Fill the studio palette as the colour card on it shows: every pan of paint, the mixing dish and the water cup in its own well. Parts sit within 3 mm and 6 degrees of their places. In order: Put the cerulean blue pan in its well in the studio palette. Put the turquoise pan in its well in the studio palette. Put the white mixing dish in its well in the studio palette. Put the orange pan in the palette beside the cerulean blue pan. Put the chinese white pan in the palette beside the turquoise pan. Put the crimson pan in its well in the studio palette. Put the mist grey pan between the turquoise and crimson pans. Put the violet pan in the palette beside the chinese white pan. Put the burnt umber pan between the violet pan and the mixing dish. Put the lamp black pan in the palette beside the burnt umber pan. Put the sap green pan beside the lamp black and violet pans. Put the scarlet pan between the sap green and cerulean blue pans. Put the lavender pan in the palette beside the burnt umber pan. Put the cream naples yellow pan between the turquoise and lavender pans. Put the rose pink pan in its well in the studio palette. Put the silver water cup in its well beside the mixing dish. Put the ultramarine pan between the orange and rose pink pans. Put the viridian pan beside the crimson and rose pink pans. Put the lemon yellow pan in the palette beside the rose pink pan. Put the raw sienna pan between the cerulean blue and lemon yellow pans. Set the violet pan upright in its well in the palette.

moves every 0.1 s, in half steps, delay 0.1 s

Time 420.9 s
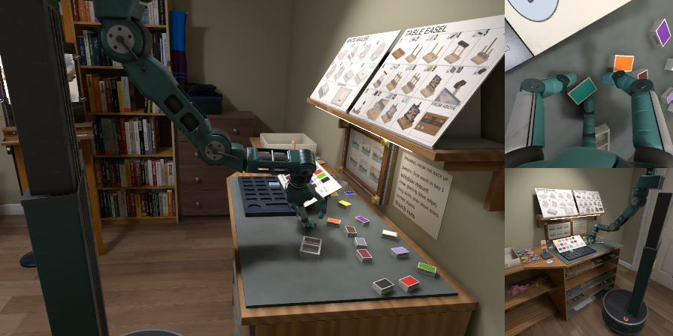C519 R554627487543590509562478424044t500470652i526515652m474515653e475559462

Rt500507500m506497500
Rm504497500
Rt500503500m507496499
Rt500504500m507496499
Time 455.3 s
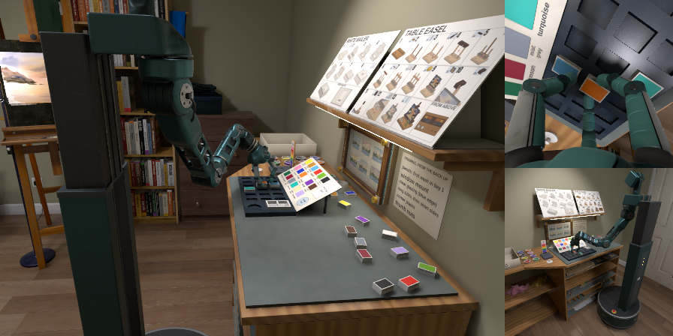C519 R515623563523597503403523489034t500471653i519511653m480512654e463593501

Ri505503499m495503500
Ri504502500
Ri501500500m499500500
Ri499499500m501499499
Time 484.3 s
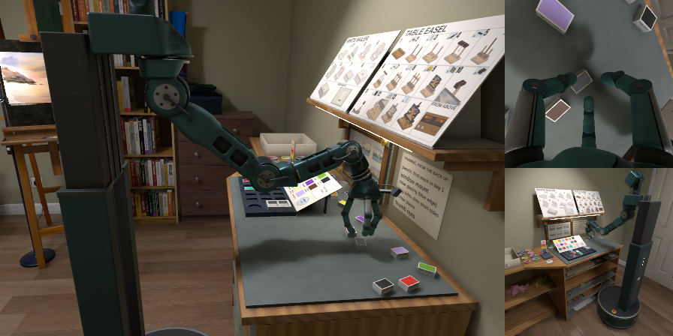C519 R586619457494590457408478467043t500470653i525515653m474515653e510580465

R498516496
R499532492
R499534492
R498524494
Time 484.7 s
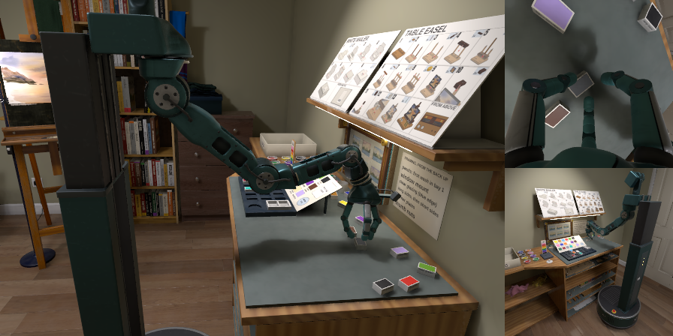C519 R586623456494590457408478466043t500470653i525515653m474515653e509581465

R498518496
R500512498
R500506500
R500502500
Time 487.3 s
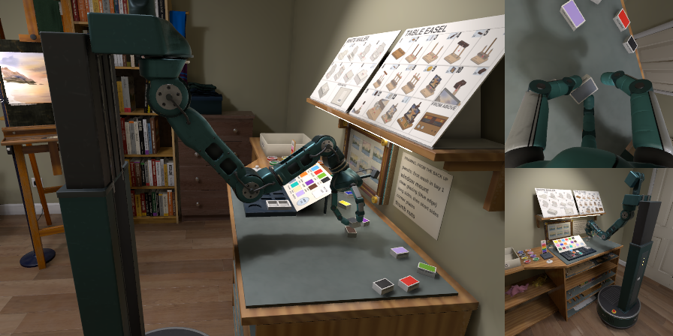C519 R579610464522579443425476438033t500479651i525515653m479512654e498590469

R422464596494446504500
R422474598498450506500
R422480600504454506500
R420486602505456508500
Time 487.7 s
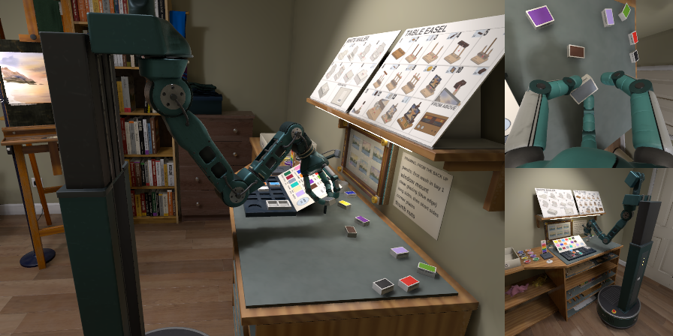C519 R563603485543577452456472415033t500479651i525515653m479512654e487596474

R420490602507458511500
R420492602509458511500
R420496602509460511500
R420498602509460511500
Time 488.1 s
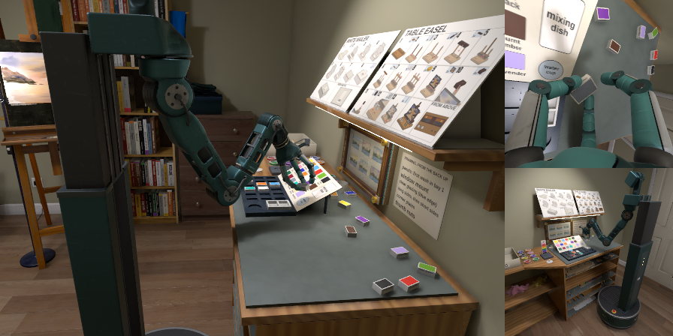C519 R545601508550582472487475404033t500479651i525515653m479512654e480598479

R418500602509460511500
R418504602509460509500
R418508600509460509500
R420512598507460509500
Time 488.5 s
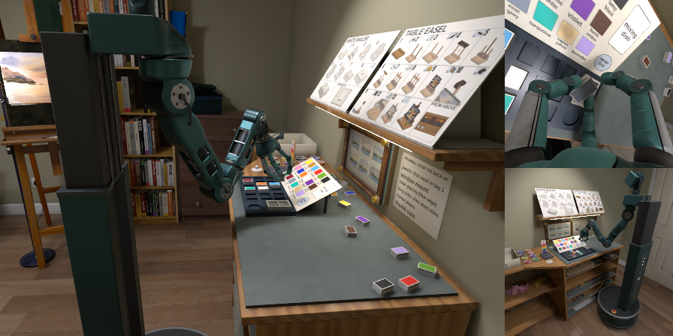C519 R528601530551586492517481403033t500479651i525515653m479512654e474599485

R420518598504462506500
R422526598500464504500
R424538592494466502500
R431548583486472499500
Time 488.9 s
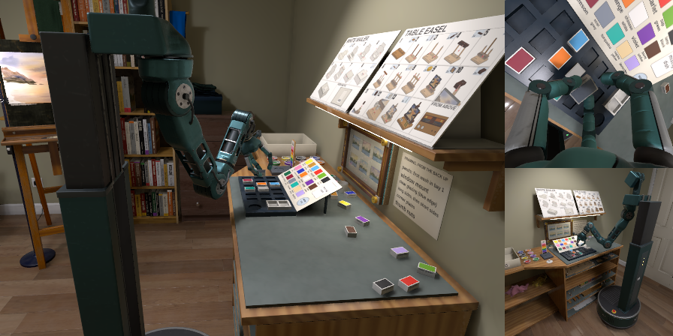C519 R510606552548588507544482412033t500479651i525515653m479512654e468598490

R449550558480480496500
R471544532478488494500
R489526513
R498508504496500500500
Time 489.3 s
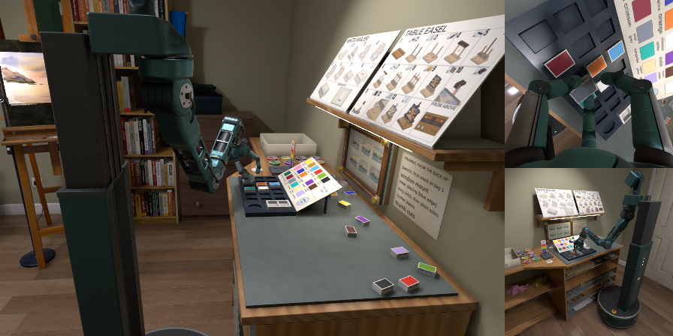C519 R501616562550586500554469422033t500479651i525515653m479512654e462596496

hold
R500498498
R500502498502500500500
R500514498504500502500
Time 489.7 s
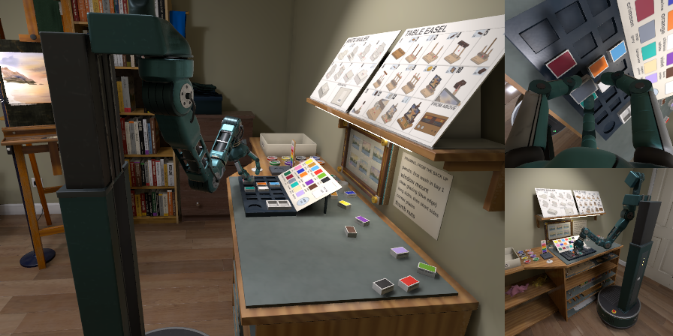C519 R501616562550587500554468422033t500479651i525515653m479512654e462596497

R502526498506500502500
R502526498
R500518498
R500512500
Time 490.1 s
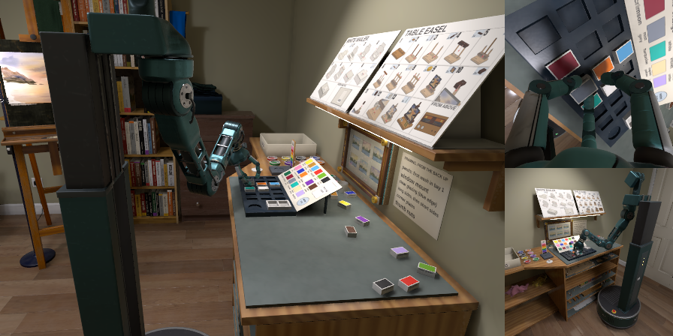C519 R501621562549587502554471421033t500479651i525515653m479512654e461598494

R500508500
R500504500500500502500
R498502500498500506500
R502500500493500507500
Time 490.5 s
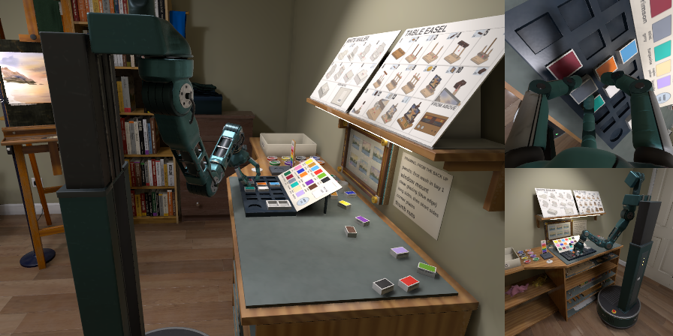C519 R501623562548588502555471421033t500479651i525515653m479512654e461598493

R504500502491500509500
hold
hold
R500500498500500502500
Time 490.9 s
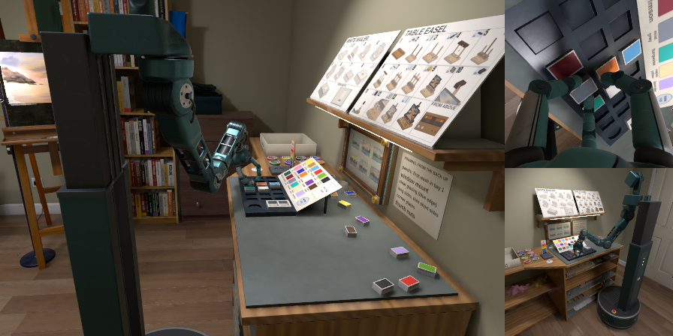C519 R501623563544590498556471423033t500479651i525515653m479512654e463596496

hold
hold
Rt500495500m495503499
Rt500491500
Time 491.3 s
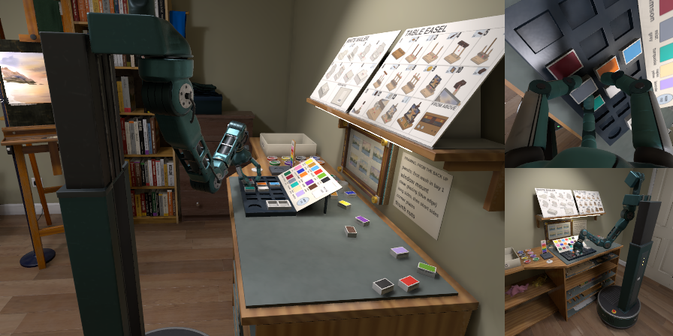C519 R501623562543590498556471423034t500479651i525515653m479512654e464596496

hold
Rt500494500m498501499
Rt500498500m500500499
Rt500501501m501499500
Rt500505501
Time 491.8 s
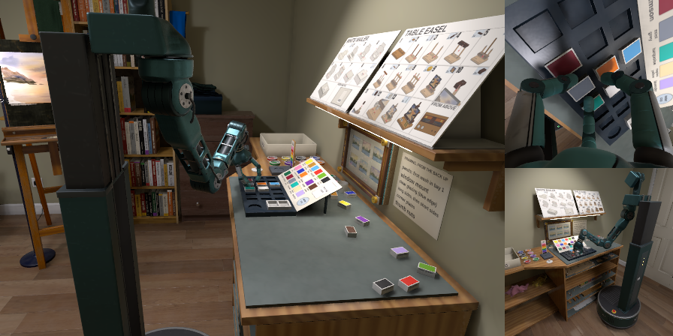C519 R501623562543590498556471422041t500472651i525515653m475514652e464596496

Rt500506502
Rt500505501
Rt500499500
Rt500495499
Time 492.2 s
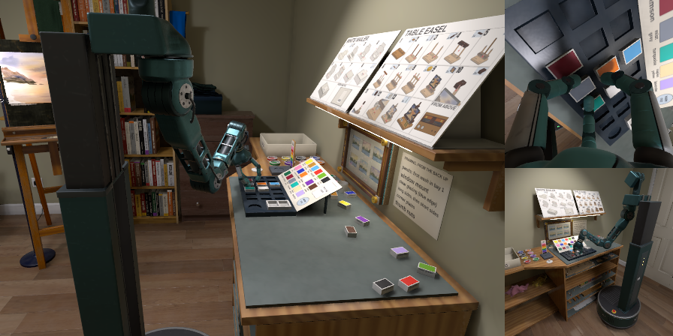C519 R501623563543590498556471423036t500478653i525515653m476514652e464596496

Rt500493499
R500498500t500496500
R502482500502500500500t500498501
R506462496504502502500t500499502
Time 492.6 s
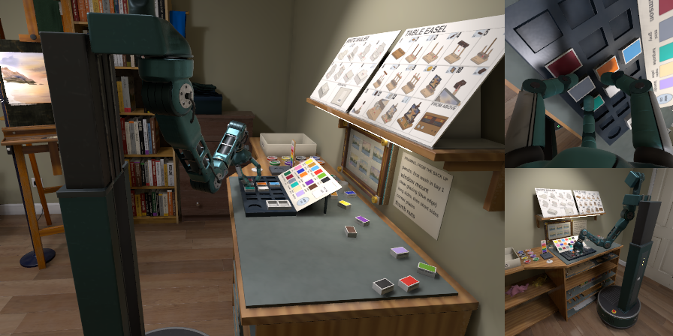C519 R501622562543590498556471423040t500473651i525515653m476514652e464596496

R523444484511506507500t500501501
R545434467515510509500
R570436451514516505500
R585442441508520499500
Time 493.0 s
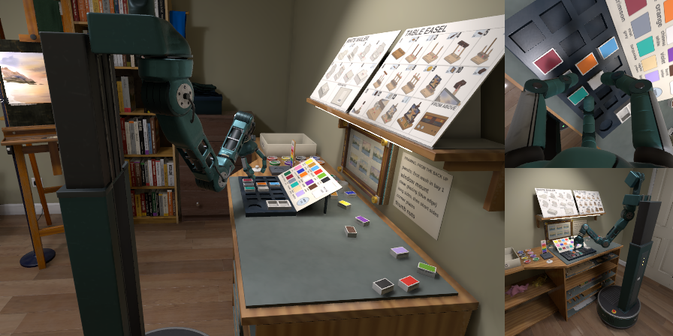C519 R508610558539592504553481417040t500473653i525515653m476514652e468595496

R593452435503522492500
R596464433499526486500
R596472433497530482500
R598474432500534480500
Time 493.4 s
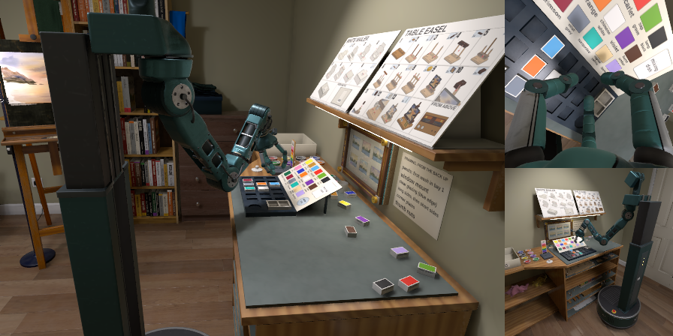C519 R528601543545589498536480409040t500473653i525515653m476514652e478593493

R598480432504536478500
R598484430506538476500
R598490430506538476500
R600494430506538474500
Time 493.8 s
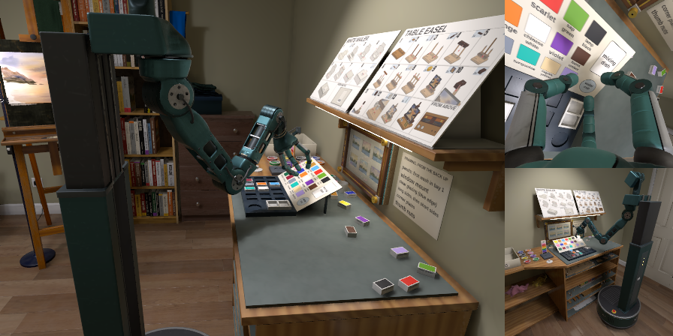C519 R550596528557581487506480402040t500473653i525515653m476514652e483593488

R600500430508538475500
R598504432510538477500
R594510433508536481500
R589518435505532486500
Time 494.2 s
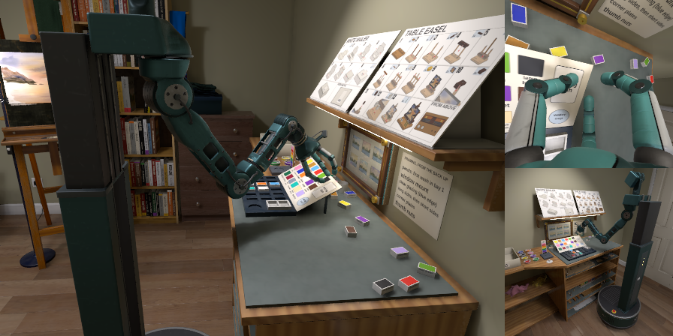C519 R572596512564572474475487404040t500473653i525515653m476514652e487593482

R587528437502528494500
R583538438502526502500
R577552444501524514500
R568562449500520524500
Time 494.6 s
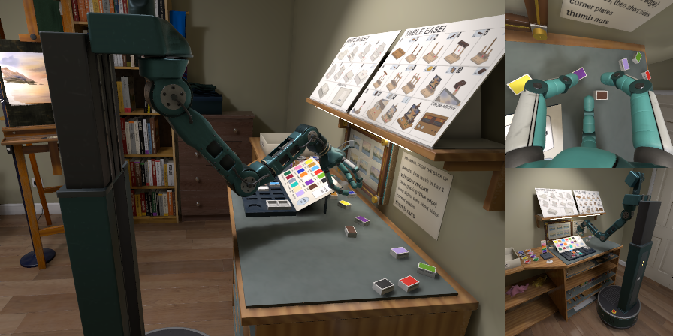C519 R590603498558572462455489411040t500473653i525515653m476514652e495590479

R553562462504516530500
R538558477507512533500
R523548490510510531500
R510540495510508527500
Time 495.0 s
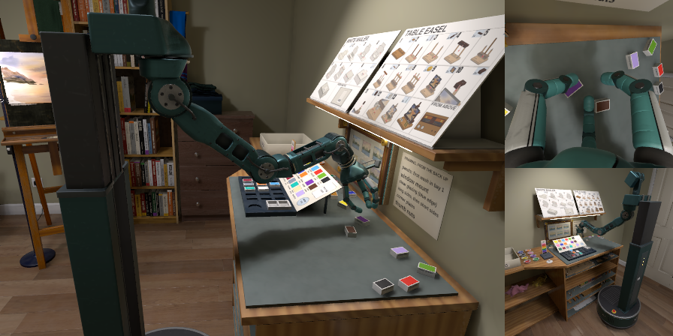C519 R600616490535584458448480417040t500473653i525515653m476514652e508578478

R504526500511504519500
R502516500507502513500
hold
hold
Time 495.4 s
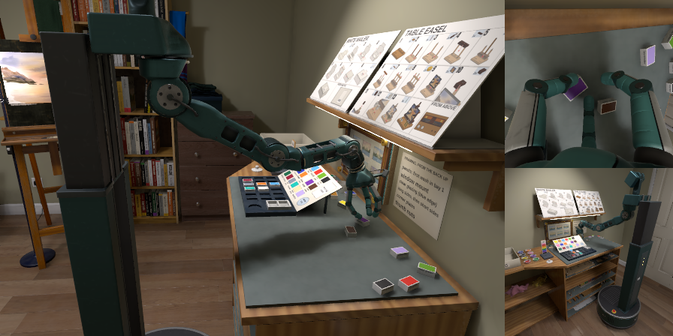C519 R601621490522590462448478417040t500473653i525515653m476514652e516568477

hold
R498506504502500500500t500497500m498501500
R498514506
R497520508
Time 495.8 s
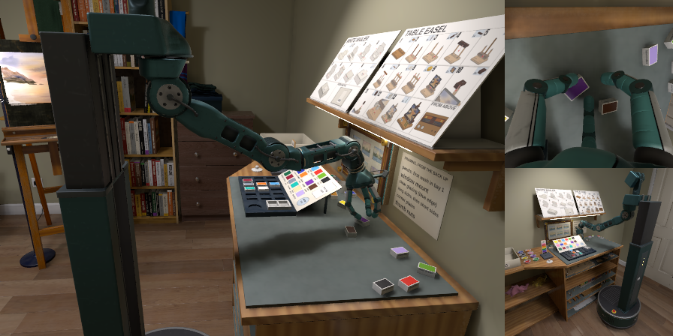C519 R601622490522590462448478417041t500472653i525515653m476514652e516568477

R495520508
R496518506
R498514504
hold
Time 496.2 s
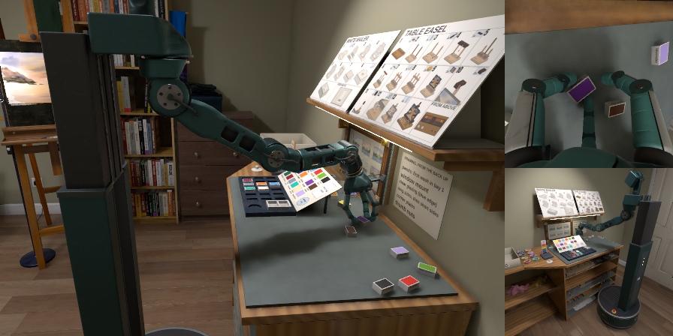C519 R600626492522590463448478417043t500470653i525515653m474515652e516568478

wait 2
Rt500508500m506497501
hold
Rm506496500
Rt500503500
